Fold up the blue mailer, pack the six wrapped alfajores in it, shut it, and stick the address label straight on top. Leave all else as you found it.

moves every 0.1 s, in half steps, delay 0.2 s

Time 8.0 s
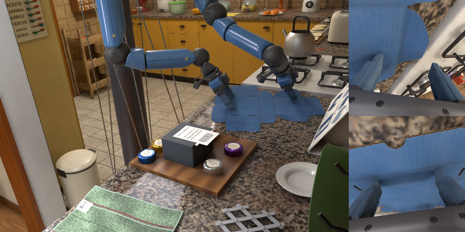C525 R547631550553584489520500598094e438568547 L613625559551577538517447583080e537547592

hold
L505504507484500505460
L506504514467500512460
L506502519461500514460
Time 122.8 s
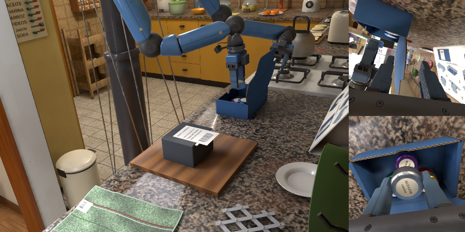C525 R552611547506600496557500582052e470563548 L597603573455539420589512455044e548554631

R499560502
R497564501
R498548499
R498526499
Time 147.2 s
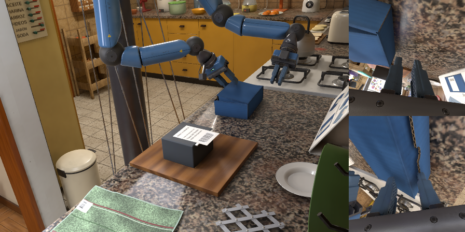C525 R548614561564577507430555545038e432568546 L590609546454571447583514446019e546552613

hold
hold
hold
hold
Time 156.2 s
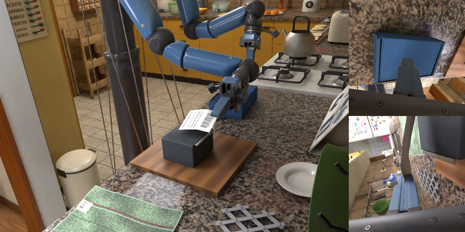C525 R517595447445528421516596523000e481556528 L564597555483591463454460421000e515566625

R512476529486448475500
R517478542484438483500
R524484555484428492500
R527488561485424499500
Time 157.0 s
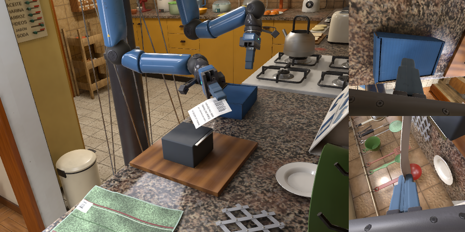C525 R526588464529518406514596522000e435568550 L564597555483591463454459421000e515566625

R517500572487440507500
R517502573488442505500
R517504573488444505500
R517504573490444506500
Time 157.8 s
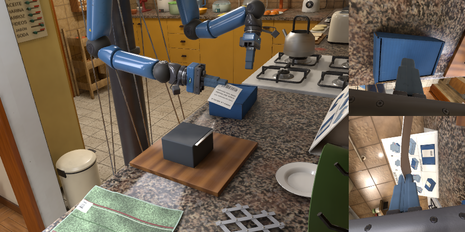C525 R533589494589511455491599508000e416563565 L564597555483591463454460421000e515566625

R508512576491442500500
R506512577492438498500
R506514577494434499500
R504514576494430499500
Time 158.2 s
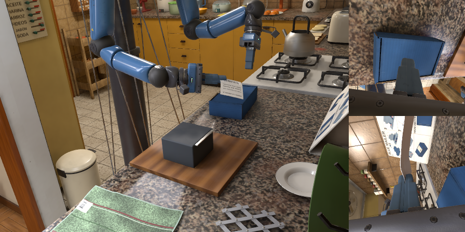C525 R535591513599510499490599495000e421564566 L564597555483591463454460421000e515566625

R500514576495426497500
R497518577498418499500
R494522573504416502500
R492534556512430508500
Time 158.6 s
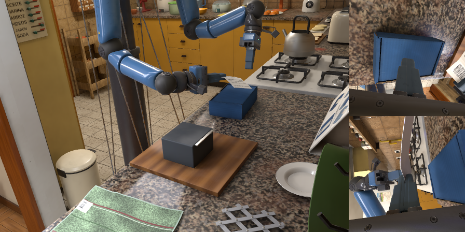C525 R536593530587510548496599486000e431567558 L564597555483591463454460421000e515566625

R494546539516448513500 L496500494
R496548521511472510500 L482502473
R497544505 L471506452
R497536501502500505500 L463508436498498499500
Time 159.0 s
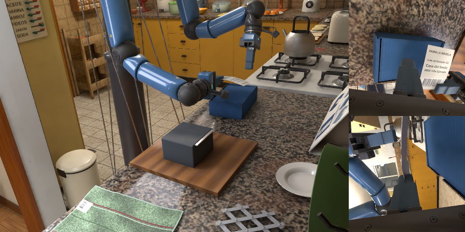C525 R534601543552507585498600493000e447568542 L564597554483591463454460421000e515566625

R498526499505502512500 L461508435
R501516498515502528500 L467506445
R501508498525502544500 L476504459
R502504501527504552500 L489502478
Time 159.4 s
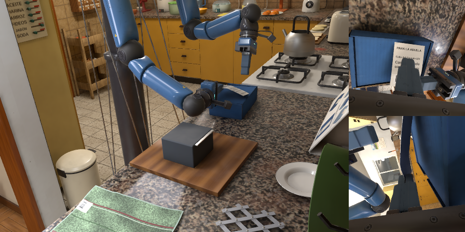C525 R534609544549507587493600497000e452567538 L557599542484591463455459421000e515565621

R502502501526504547500
R500500500515502528500
hold
hold
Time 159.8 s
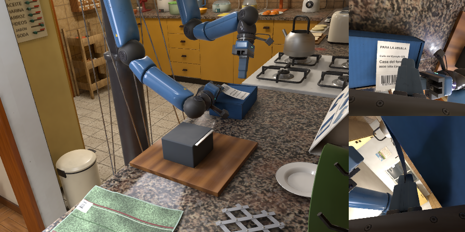C525 R534610543549507587459590516000e452567537 L554599536484591463455459421000e515565619

hold
hold
L500506500
L499534502
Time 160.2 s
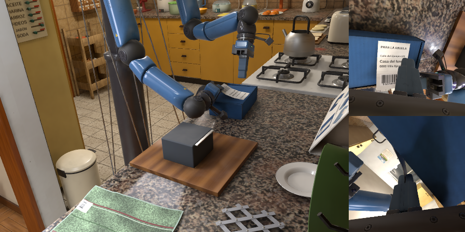C525 R534610543549507587456588518000e453567537 L554599536484591462455459421000e515565619

L499562502
L499572502
L500566500
L498546499
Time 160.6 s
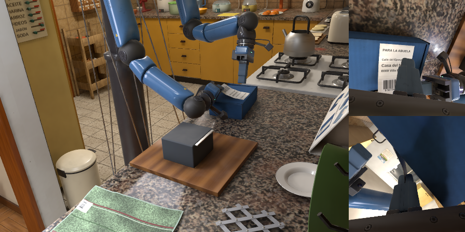C525 R534610543549507587456588517000e453567537 L554607536484591462455459421000e514565620

R500500500500500500513 L498524499
L500510500
hold
hold
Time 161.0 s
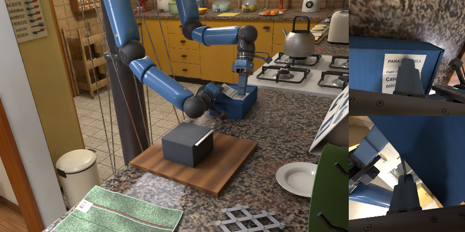C525 R534610543549507587456588517000e453567537 L554617536483591462455459421000e513566621

hold
hold
L499502502
L496492503
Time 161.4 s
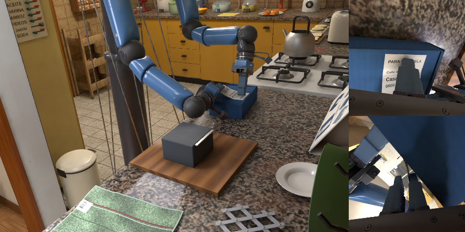C525 R534610543549507587456588517013e453567537 L554617536484591462455459421000e513566621

L490484506
L474484516
L458494526
L465510520
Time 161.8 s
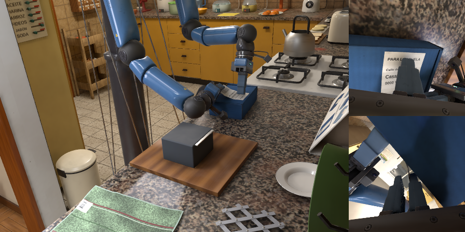C525 R534611543549507587456588518013e453567537 L553616536484591462455459421000e513566622

L482524509
L495520502
hold
hold
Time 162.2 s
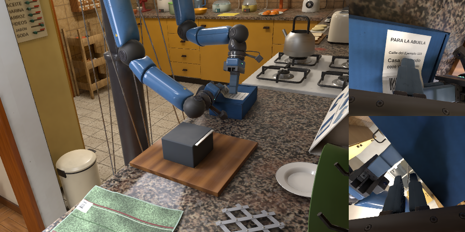C525 R534610543549507587456588517013e453567537 L546617541484591462455459421000e508567627

hold
hold
R501500498
hold
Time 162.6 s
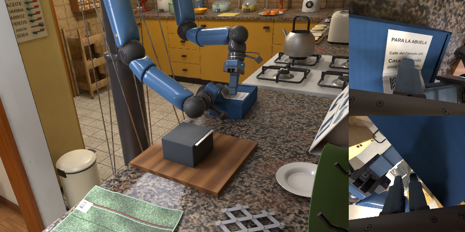C525 R534610543549507587456588517013e453567537 L546617540484591462455459421000e508567627

hold
hold
R495500488
R488498476
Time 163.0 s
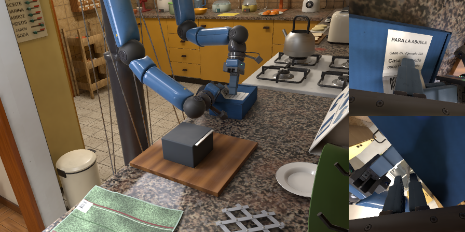C525 R534610543549507587456588517013e453567537 L546617540484591462455459421000e508567627

R483498467
R481494463498502499500
R479486453479506498500
R474476444457512501540 L501504498
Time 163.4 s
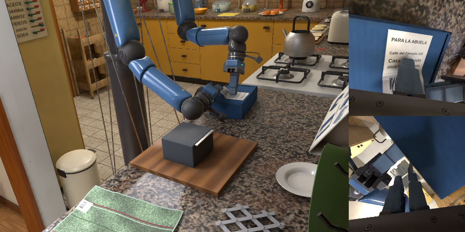C525 R532610539549507587456588517013e453567536 L546617540484591462455459421000e508567627

R476464445445516499540 L497496501
R479456449438518498540 L494484504
R482452451438518498540 L478484513
R482452455443518498540 L455492527
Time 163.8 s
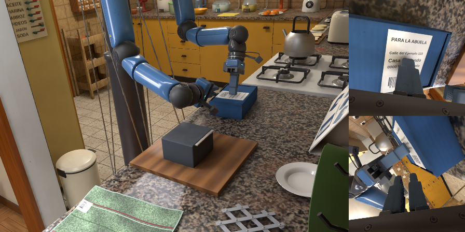C525 R527606529555525580457590501013e445568542 L546617540484591462455459421000e508567627

R488466471462512499529 L456506525
R494486490 L473522513
R501498498498500499500 L491522504
R504502497 L501510498
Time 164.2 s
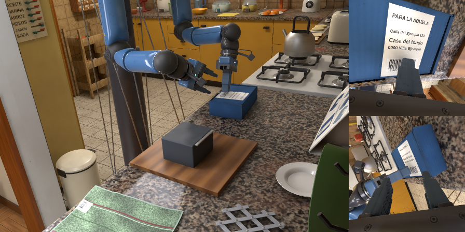C525 R523596518564555554456584467053e438568551 L539615544484591462455459421000e503568633

hold
L501506498
hold
hold
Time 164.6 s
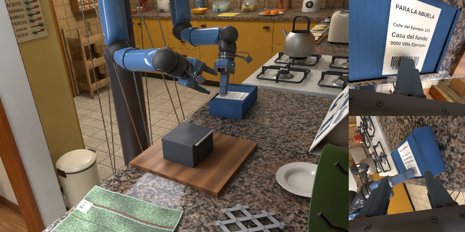C525 R523595518565556552456583465061e438568552 L537618545484591462455459421000e502568634

L501492498
L504478500500500500540
L521458506500500500540
L543446517500500500540
L571452532500500500540
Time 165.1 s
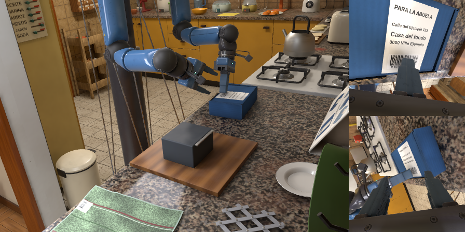C525 R523595518565556552456583465061e438568552 L537616545484591462455459421000e502568634

L595466544500500500540
L603474545502500501535
L599476544
L583480535
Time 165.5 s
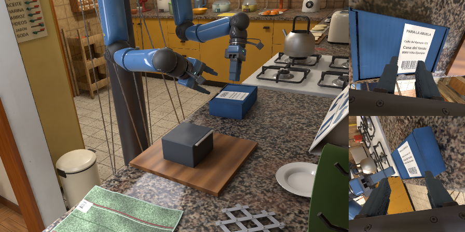C525 R523595518565556552456583465061e438568552 L549607551484591462455459421032e507568630

L562486527
L535492515
hold
hold
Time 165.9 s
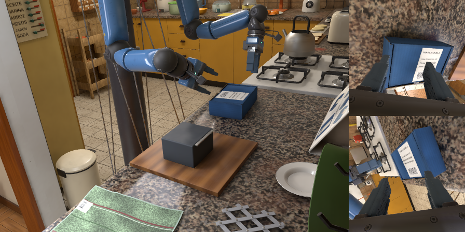C525 R523596518565556552456583465061e438568552 L570602560483591462455459421060e516566626

hold
hold
hold
hold
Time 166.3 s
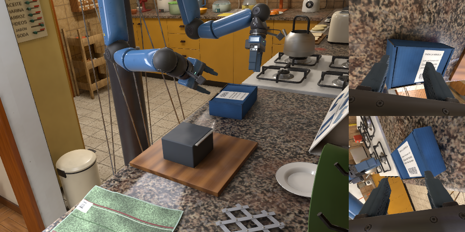C525 R523595518565556552456583465061e438568552 L571601560484591463455459420060e517566626

L500498500
hold
hold
hold
hold
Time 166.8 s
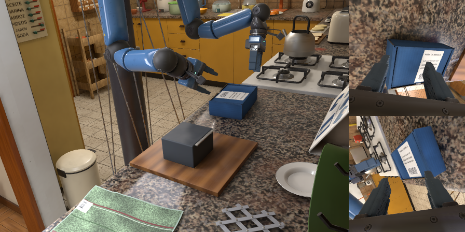C525 R523595518565556552456583465061e438568552 L571601560484591463455459420060e517566626

hold
hold
hold
hold
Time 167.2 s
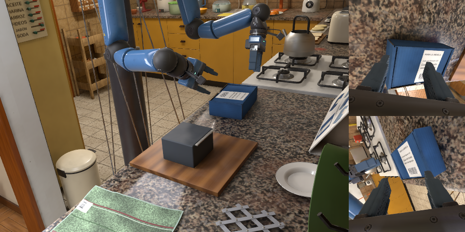C525 R523595518565556552456583465061e438568552 L571601560484591463455459420060e517566626

hold
hold
hold
hold
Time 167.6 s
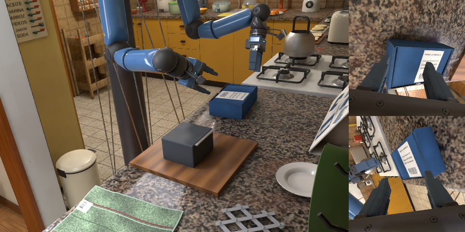C525 R523595518565556552456583465061e438568552 L571601560484591463455459420060e517566626

done
